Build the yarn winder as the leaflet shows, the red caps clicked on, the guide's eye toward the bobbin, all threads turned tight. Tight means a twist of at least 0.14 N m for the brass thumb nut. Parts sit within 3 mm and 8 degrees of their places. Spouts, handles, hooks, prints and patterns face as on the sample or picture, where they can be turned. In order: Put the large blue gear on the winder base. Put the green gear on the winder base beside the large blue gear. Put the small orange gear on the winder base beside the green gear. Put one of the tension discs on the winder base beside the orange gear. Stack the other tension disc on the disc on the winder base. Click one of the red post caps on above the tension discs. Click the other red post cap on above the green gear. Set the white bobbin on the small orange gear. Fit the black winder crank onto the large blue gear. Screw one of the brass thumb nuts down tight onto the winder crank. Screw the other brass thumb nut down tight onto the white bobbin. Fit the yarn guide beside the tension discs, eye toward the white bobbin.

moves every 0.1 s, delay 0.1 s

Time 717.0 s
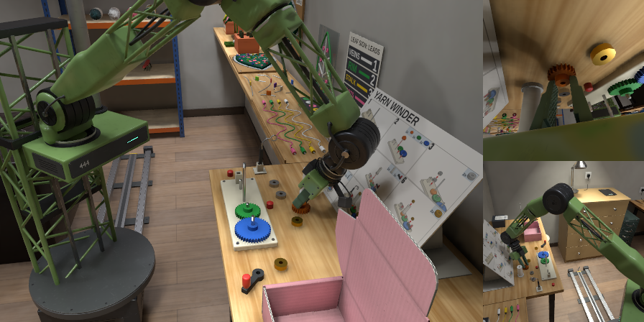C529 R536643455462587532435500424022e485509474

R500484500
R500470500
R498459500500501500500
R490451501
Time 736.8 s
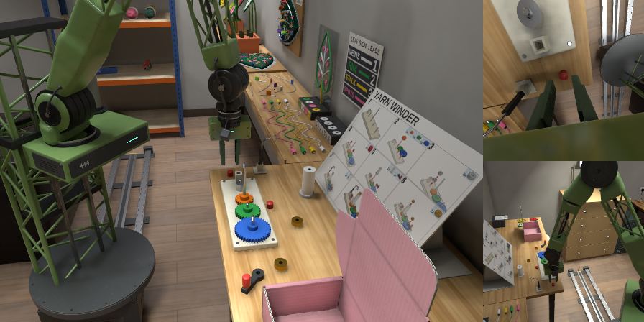C529 R492638494500600500401500484030e453466507

hold
R500500500
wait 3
R500504500
R500509499
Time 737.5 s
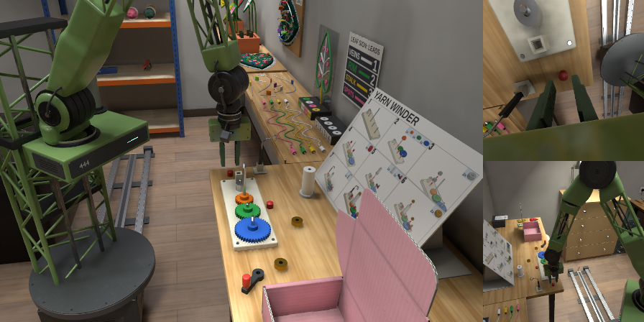C529 R492639494500600500401500484030e454467507

R500515499
R500518500
R500515500
R500510500500499500500
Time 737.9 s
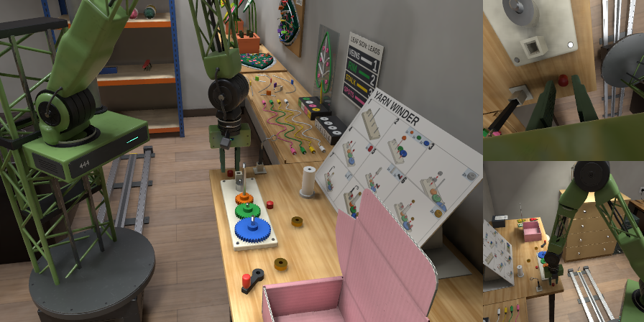C529 R492644494500600500401500484030e459471505

R500505500
hold
hold
R500499500500500500479
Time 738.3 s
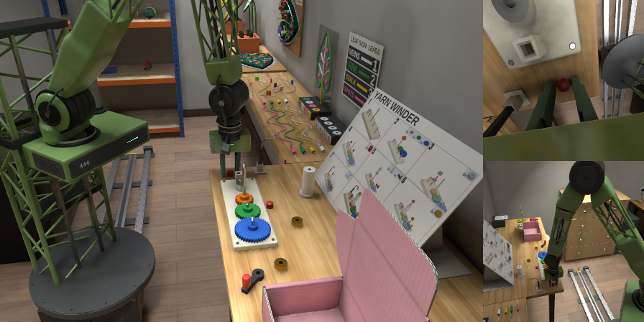C529 R492647494500600500401500483030e462473504

R500500500
hold
hold
hold
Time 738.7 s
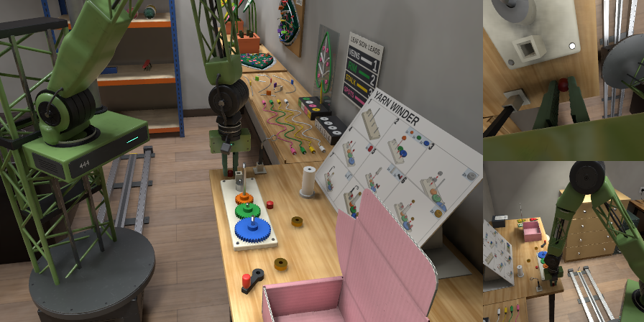C529 R492647494500600500401500483017e461473504

hold
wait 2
R500495500
R500489500
R501479497
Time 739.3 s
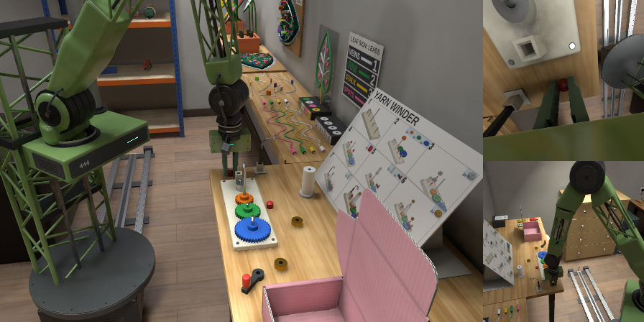C529 R492646494500600500401500483017e459471505

R503472492
R505469482
R509471472
R512478464
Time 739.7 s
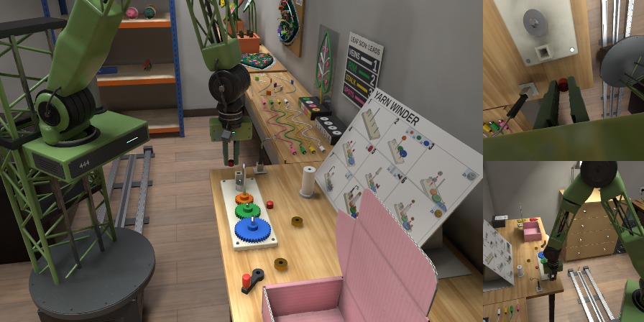C529 R493635490500600500401500483017e451465505

R513488460
R512501464
R509511472
R505513484
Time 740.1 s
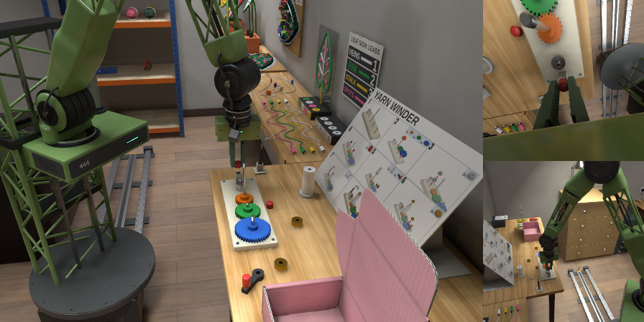C529 R498630474500600501401500483017e448465498

R502511494
R501506500
hold
R500500500
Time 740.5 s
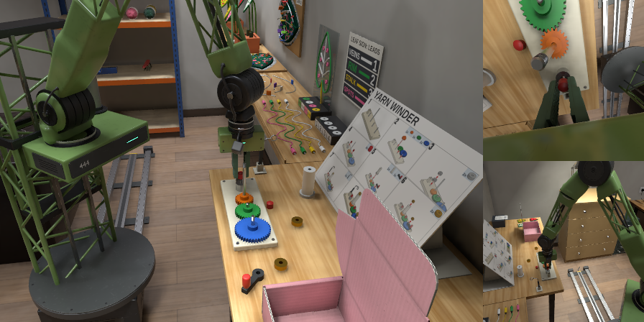C529 R500634470500600500401500483017e451469494

hold
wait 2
R500502500
R500505500
R500507500
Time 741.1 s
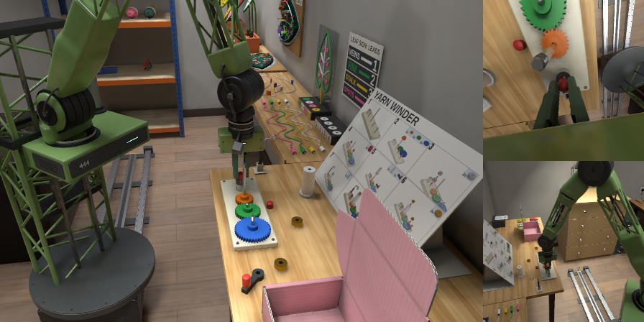C529 R500635470500600500401500483017e452469494

R499508500
R500508500
R500508500
R500507500
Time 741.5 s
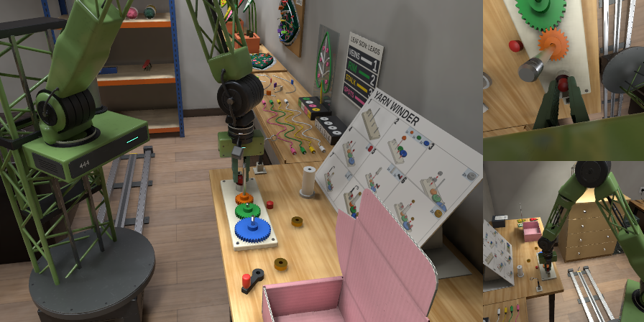C529 R500638470500600500401500483017e454471493

R500509500
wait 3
R500507500
R500504500
R500501500
R500499500
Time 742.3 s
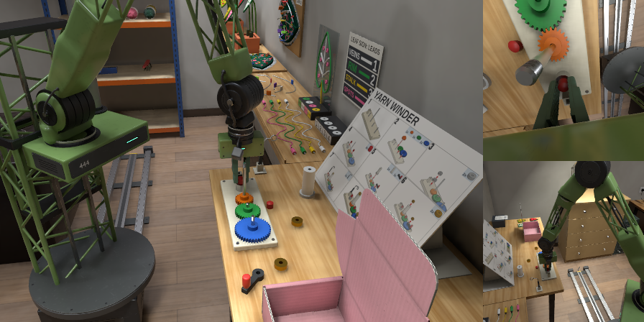C529 R500638470500600500401500483017e454471493

R500498500
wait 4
R500500500
hold
hold
hold
R500500500500500500510
R500500500500500500509
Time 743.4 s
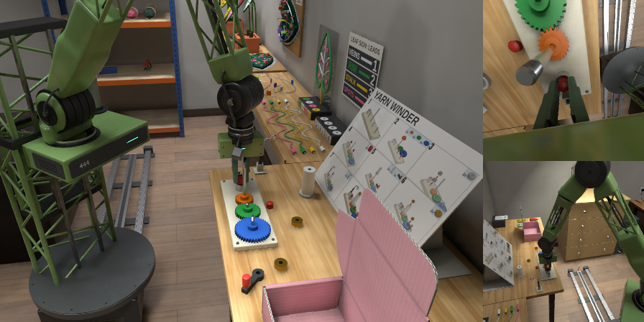C529 R500638470500600500401500483017e454471493

hold
hold
R500498500
R500491500
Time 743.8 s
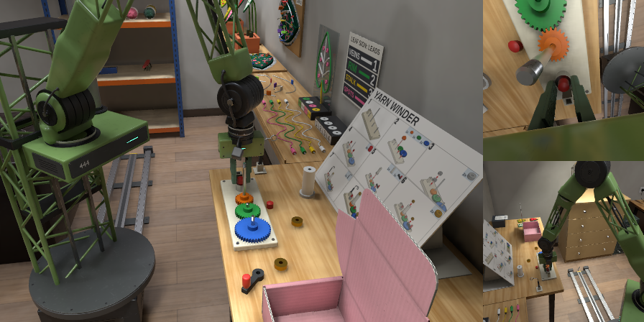C529 R500638470500600500401500483026e454471493

R501485499500504500504
R503482498500514500500
R508483494500524500500
R514487489500531500500
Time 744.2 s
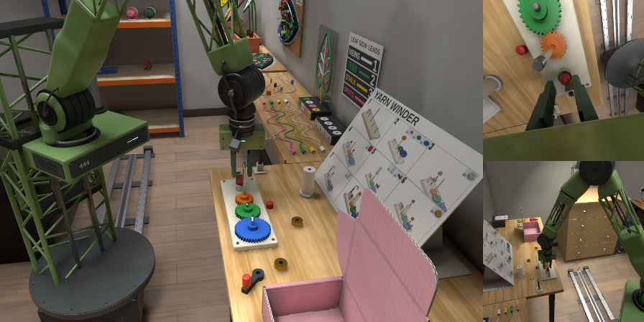C529 R501631469500600500400500497030e450468494

R518493486500535500500
R520498485500536500500
R521500484500536500500
R521503484500536500500
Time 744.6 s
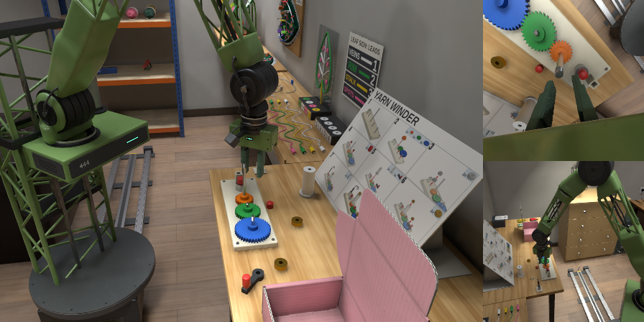C529 R508629463500600500412500548030e451469493

R519506485500536500500
R518510486500535500500
R516514488499534499500
R511517492499532499500
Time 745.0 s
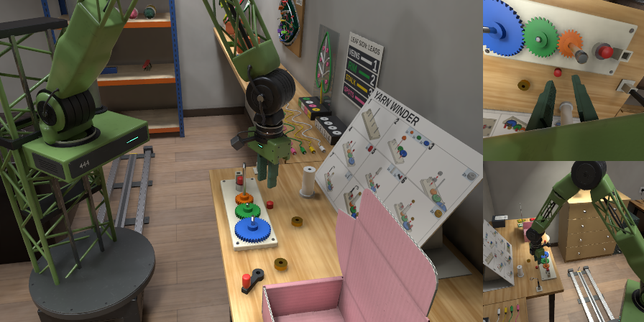C529 R517632457500600500450499586030e456474489

R506516495500526500500
R502513497500518500500
R501508499500510500500
R500502501500504500500
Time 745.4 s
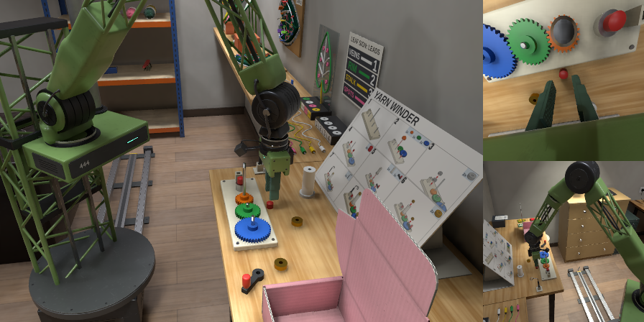C529 R519638455500600500482500598030e462479485

hold
hold
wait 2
R500504500
R500509500
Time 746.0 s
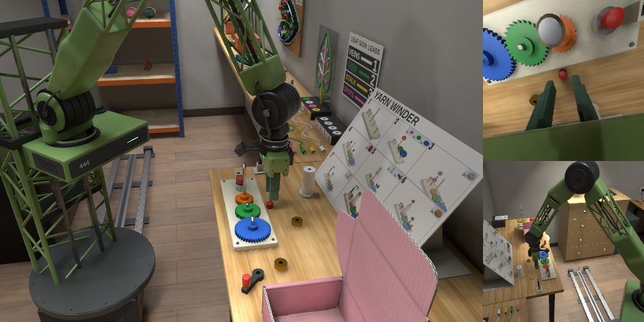C529 R519638455500600500484500599030e462480485

R500515500
R499518500
R500516500
R500510500
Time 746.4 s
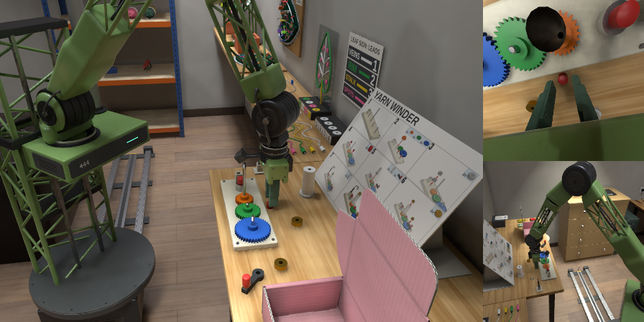C529 R519645455500600500484500599030e466484483

R500505500
hold
hold
R500499500500500500479
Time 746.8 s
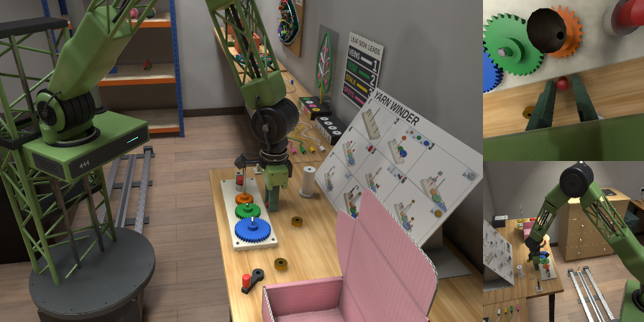C529 R519647455500600500484500599030e467485483

hold
hold
hold
hold
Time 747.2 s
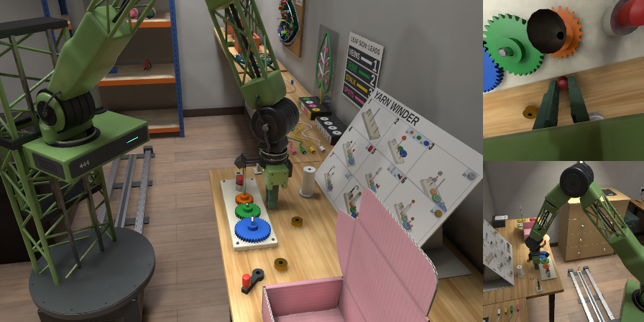C529 R519647455500600500484500599017e467485483

hold
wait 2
R500495500
R500489500500497500500
R498481499500487499500
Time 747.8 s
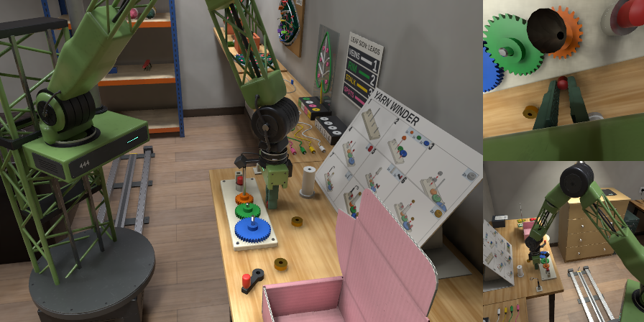C529 R519646455500600500484500599017e466484483

R496476497500477500500
R490474493500470500500
R485476489500466500500
R479481484500465500500
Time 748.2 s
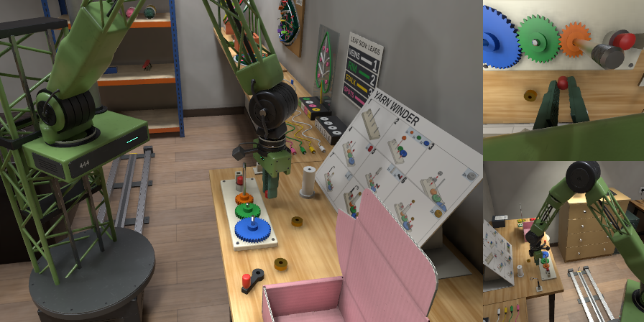C529 R516636453500600500449500586017e457476485

R476489482500465500500
R477498482500468500500
R480504486499472501500
R488508491499480501500
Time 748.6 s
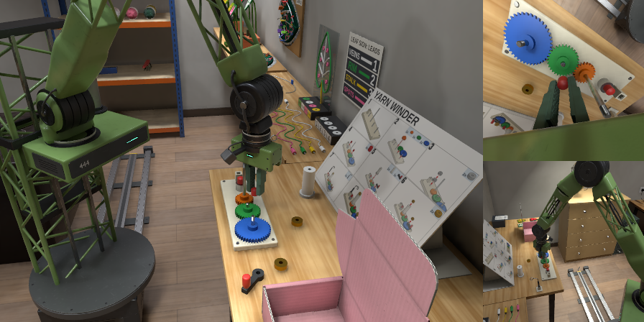C529 R508631446501600500416501555017e451473481

R495508496500488500500
R499505499500494500500
hold
hold
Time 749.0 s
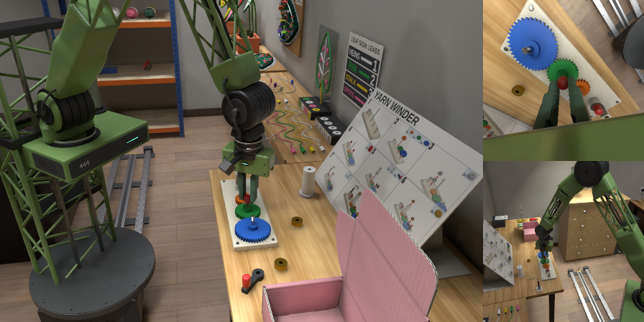C529 R504634444500600500407500536017e451474479

hold
hold
R500502500
R500505500
R500507500
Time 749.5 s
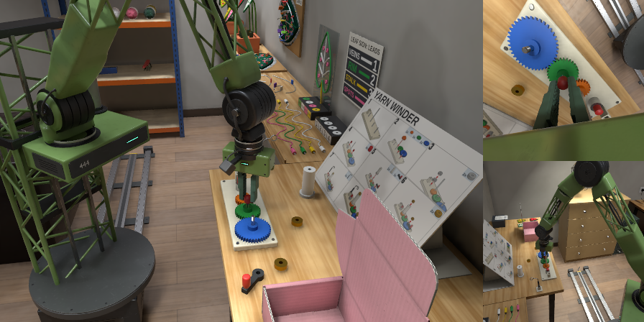C529 R504635444500600500407500536017e451475479

R500507500
R500507500
R500507500
R500507500
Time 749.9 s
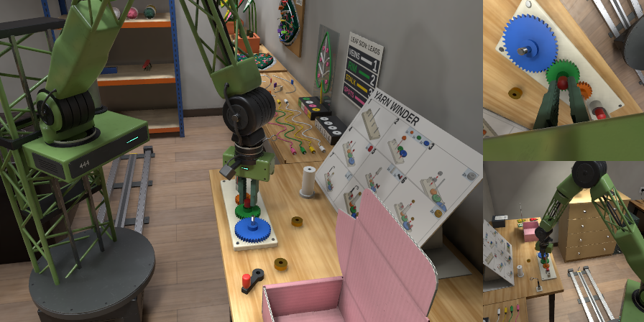C529 R504638444500600500407500536017e453476478

R500509500
hold
hold
R500509501
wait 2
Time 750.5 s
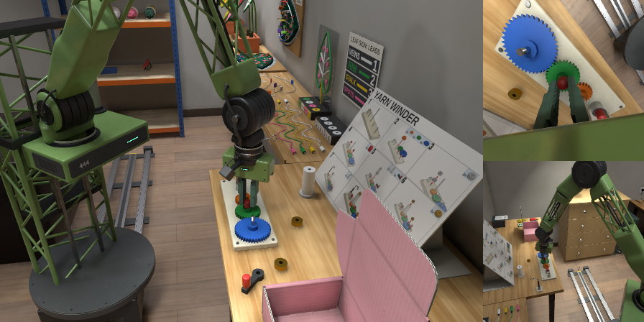C529 R504638444500600499407501536017e453476478

R500506501
R500503501
R500501501
R500499500
R500498501
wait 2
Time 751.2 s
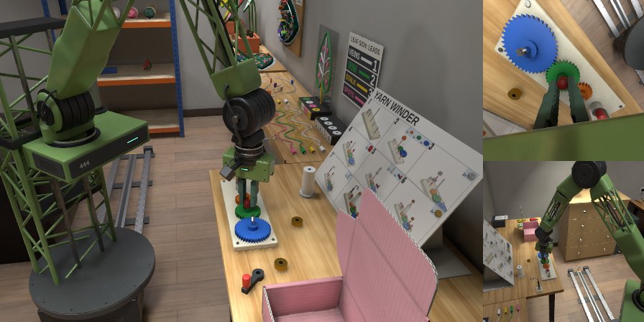C529 R504638444500600499407500536017e453476478

hold
hold
R500500500
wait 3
R500500500500500500510
R500500500500500500509
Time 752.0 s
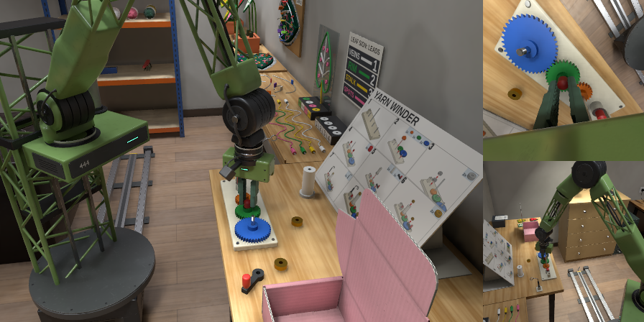C529 R504638444500600499407500536017e453476478

hold
hold
R500498500
R500492501
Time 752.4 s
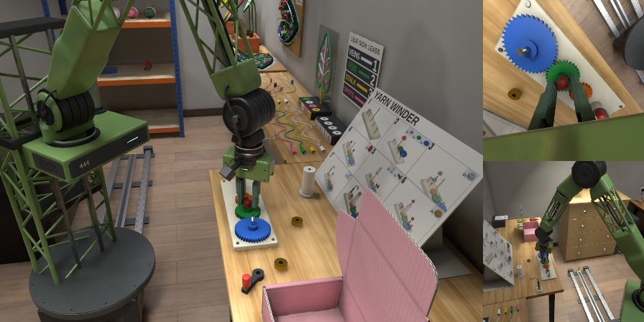C529 R504638444500600499407500536026e453476478

R501483501500500500518
R504473500
R513470499
R528475499
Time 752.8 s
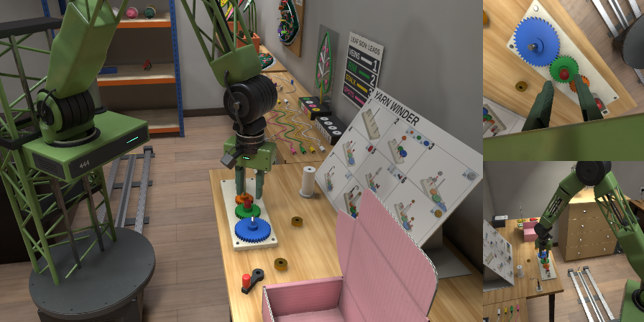C529 R506629444500600499407500536043e450473480

R540483502
R544488510
R543490520
R539491528
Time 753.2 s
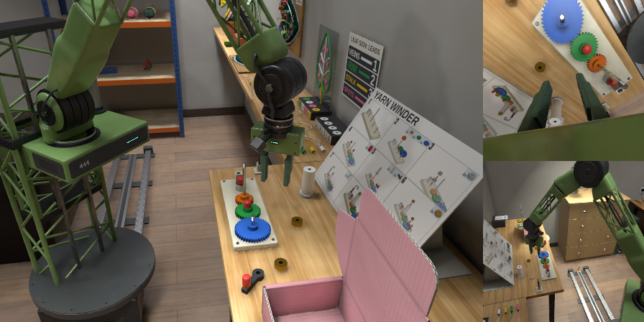C529 R523621446500600499407500536044e453473485

R536492532501500500500
R533492535
R530495536
R525501532
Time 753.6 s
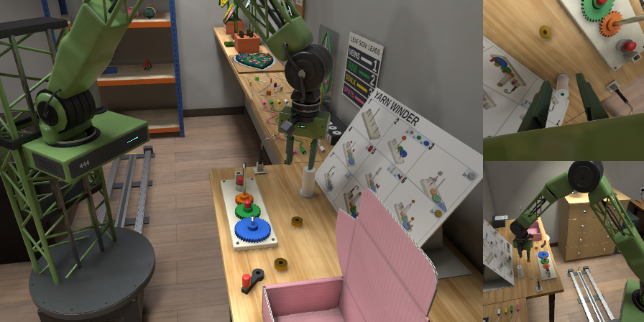C529 R538618461499600500407499536044e460475494

R519508524
R511512512
R504510504
hold
